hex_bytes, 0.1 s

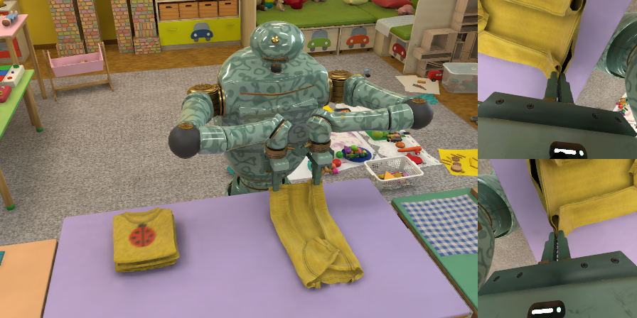R 110 845 1114, 1 100 -4, 23 -4 -97, 4. L 246 845 1144, 0 100 -6, -24 6 97, 4. Base. Camera 1683, 0 55 83, 100 1 0

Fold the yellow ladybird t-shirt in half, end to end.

7FD873790812802800FFF7FF78B7937F1801800FFE800800800
